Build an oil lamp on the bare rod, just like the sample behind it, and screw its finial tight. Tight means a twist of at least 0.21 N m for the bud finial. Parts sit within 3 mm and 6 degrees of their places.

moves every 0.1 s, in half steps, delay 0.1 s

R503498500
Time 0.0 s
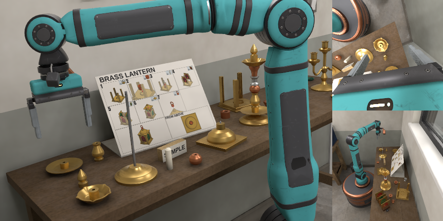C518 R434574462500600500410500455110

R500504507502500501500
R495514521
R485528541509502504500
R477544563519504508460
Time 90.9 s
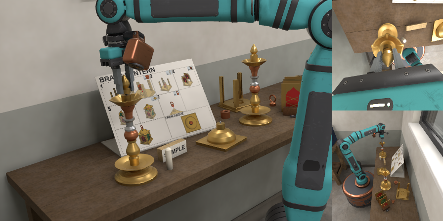C518 R468564509500600500572500569028

hold
hold
R504500498
hold
R504502498
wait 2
R504502498500544500500
R504502498500590500500
R504502498500622500500
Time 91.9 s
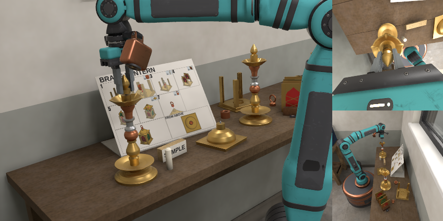C518 R468564509500600500581500559027

R504502498500628500500
R504502498500628500500
R504502498500630500500
R504502498500630500500
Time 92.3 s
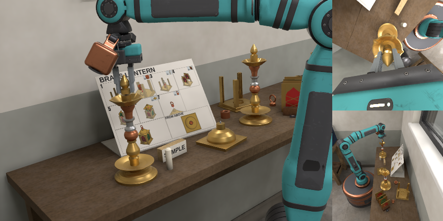C518 R469564509500600500599500483027

R502502497500630500500
R502502497500628500500
R502500497500628500500
R502500497500630500500
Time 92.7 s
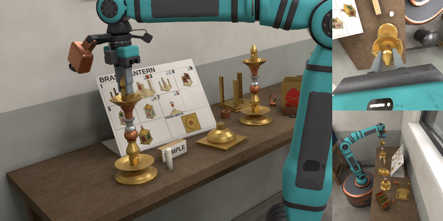C518 R469565509500600500556500417027

R502500497500630500500
R502500497500630500500
R502500497500630500500
R504500498500630500500
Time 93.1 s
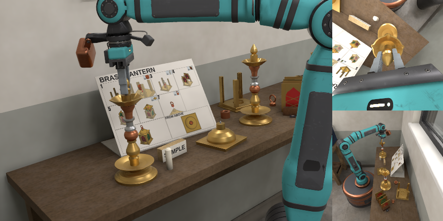C518 R469565509500600500478500402027

R504500498500630500500
R504500498500628500500
R503500500500628500500
R503500500500630500500
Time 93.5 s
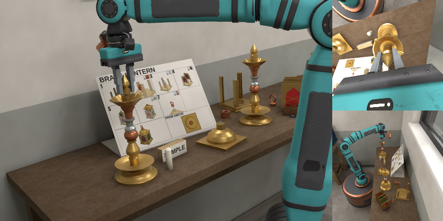C518 R469565509500600500414500449027

R503500500500630500500
R504500498500630500500
R504500498500628500500
R504500498500628500500
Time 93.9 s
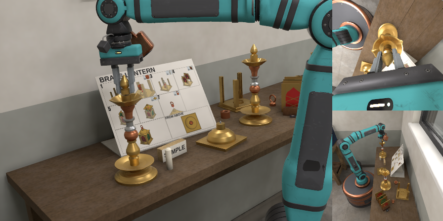C518 R469565509500600500404500527027

R504500498500628500500
R504500498500630500500
R504500498500624500500
R504500498500596500500
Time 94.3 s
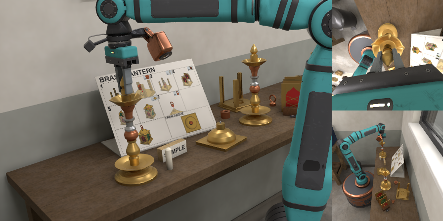C518 R468565509500600500444500583027

R504500498500562500500
R504500498500530500500
hold
R504500498500504500500
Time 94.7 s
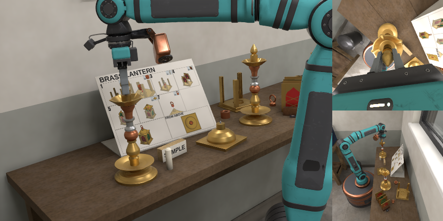C518 R468565509500600500488500599027

hold
hold
R504500498500500500514
R504500498500500500510
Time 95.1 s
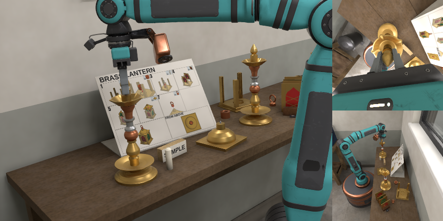C518 R468565509500600500490500599029

hold
hold
R503498500500492500500
R503498500500454500500
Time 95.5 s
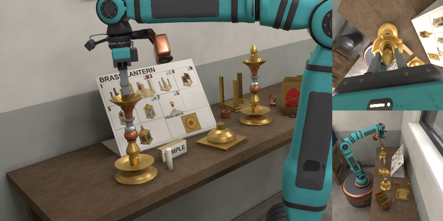C518 R469565509500600500490500599037

R503496500500412500500
R501496498500382500500
R501498498500374500500
R501498498500372500500
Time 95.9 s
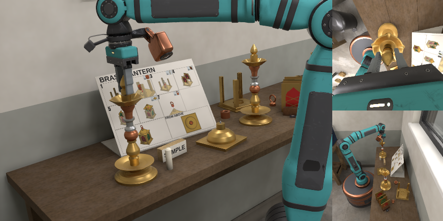C518 R469565509500600500440500580037

R504498498502372501500
R504498498502372501500
R504498498500372500500
R501498498500372500500
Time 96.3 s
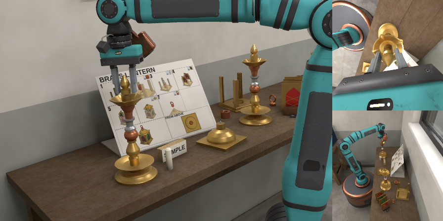C518 R469565509500600500401500511037

R501496498499372502500
R501496498499372502500
R503496500499372502500
R503498500500372500500
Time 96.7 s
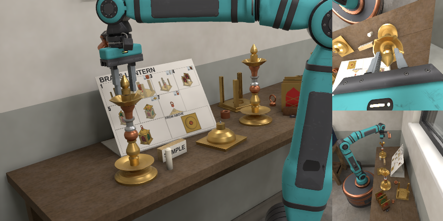C518 R469565509500600500423500436037

R503498500499372502500
R503498500499372502500
R501498498499372502500
R501498498500372500500
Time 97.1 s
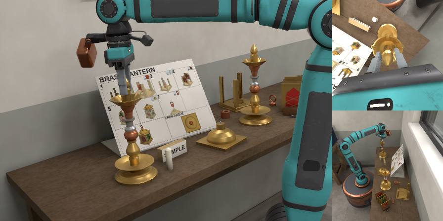C518 R469565509500600500494500400037

R501498498500372500500
R503498500499372502500
R503498500499372502500
R504498498499372502500
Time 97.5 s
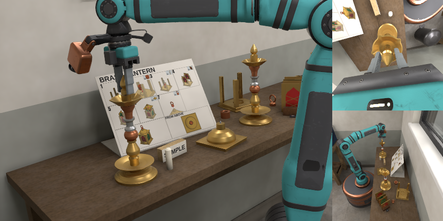C518 R469565509500600500568500427037

R503498500500372500500
R501496498500372500500
R501496498500372500500
R501498498500372500500
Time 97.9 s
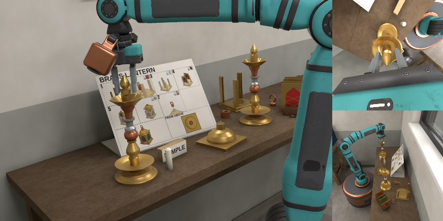C518 R469565509500600500600500499037

R503498500500378500500
R503498500501404498500
R503498500501438498500
R501498498501470498500
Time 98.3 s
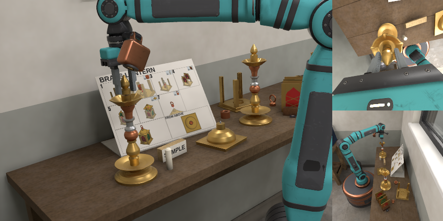C518 R469565509500600500577500564037

hold
hold
R503498500500502500482
hold
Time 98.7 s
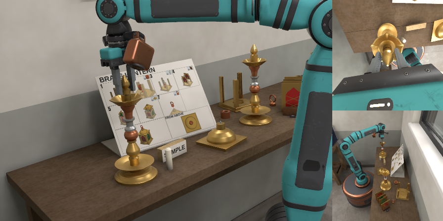C518 R469565509500600500571499570037

hold
hold
R504498498500506500500
R504498498500544500500
R504498498500588500500
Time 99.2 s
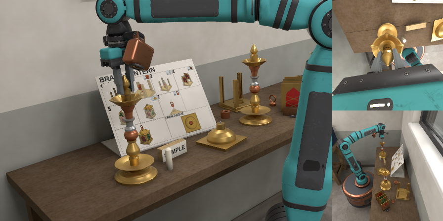C518 R469565509500600500572500569028

R504498498500618500500
R503498500500628500500
R503498500500630500500
R504498498500630500500
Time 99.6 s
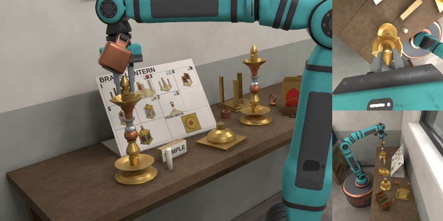C518 R469565509500600500599500513028

R504498498500628500500
R504498498500628500500
R504498498500630500500
R504498498500630500500
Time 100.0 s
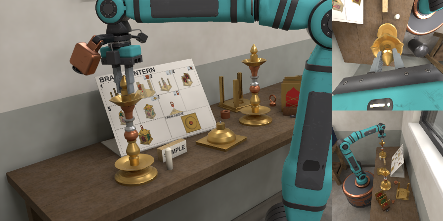C518 R468565509500600500578500438028

R504498498500630500500
R504498498500630500500
R504498498500630500500
R504498498500630500500
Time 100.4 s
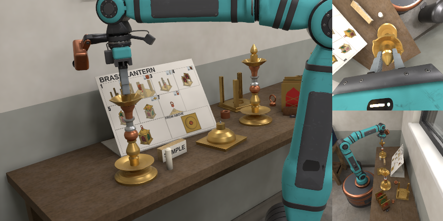C518 R468565509500600499508499400028

R504498498501628498500
R504498498501628498500
R504498498501630498500
R504498498501630498500
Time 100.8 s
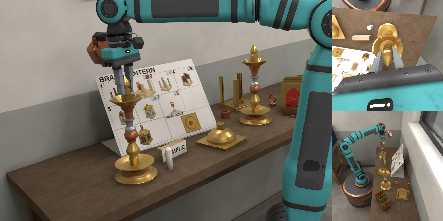C518 R468565509499600500434499425028

R504498498500630500500
R504498498500630500500
R504498498501630498500
R504498498500628500500
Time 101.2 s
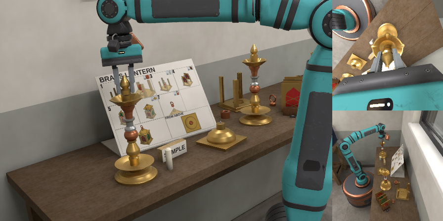C518 R469565509499600500400499497028

R504498498500628500500
R502498497498628499500
R502498497498630499500
R502498497498624499500
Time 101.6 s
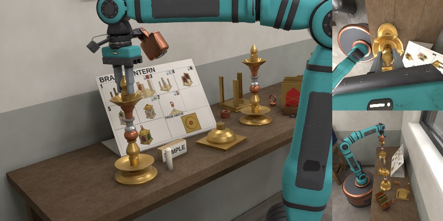C518 R469565509500600500429499570028

R502498497498596499500
R502498497500562500500
R502498497500530500500
hold
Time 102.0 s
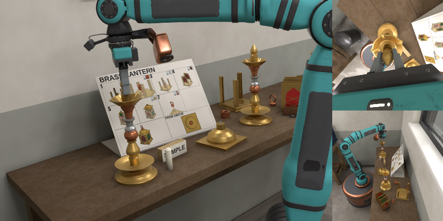C518 R469565509500600501485499599028

hold
hold
R504498498498498499515
R504498498498498499509
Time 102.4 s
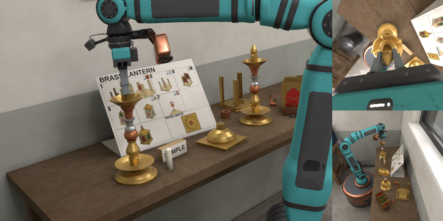C518 R469565509500600501490499599028

hold
R501498498
R501498498500492500500
R501498498500456500500
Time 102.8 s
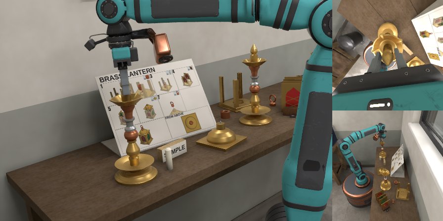C518 R469565509500600500489500599037

R503498500500412500500
R503498500500382500500
R503498500500372500500
R501498498499372502500
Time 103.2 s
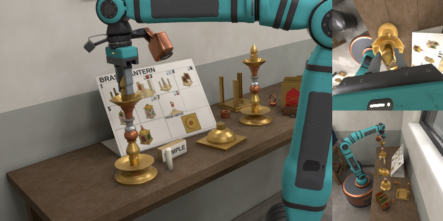C518 R469565509501600500440500580037

R501498498500372503500
R501498498500372503500
R503498500502372501500
R503498500500372500500
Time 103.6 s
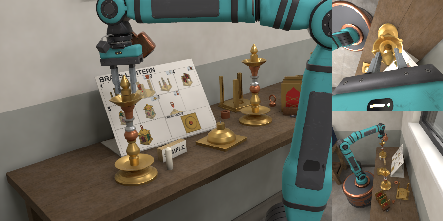C518 R469565509500600500401500511037

R501498498500372500500
R502498497500372500500
R502498497500372503500
R503498500499372502500
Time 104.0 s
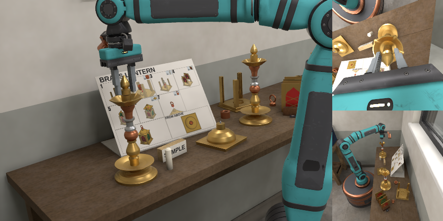C518 R469565509501600500423500436037

R503498500499372502500
R503498500500372500500
R503498500499372502500
R503496500499372502500
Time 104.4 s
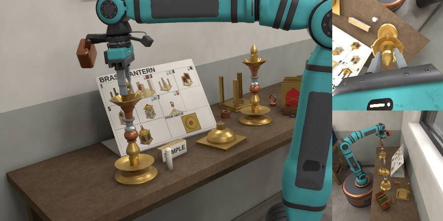C518 R469565509500600500494500400037

R503498500499372502500
R501498498500372500500
R501498498500372500500
R501498498500372500500
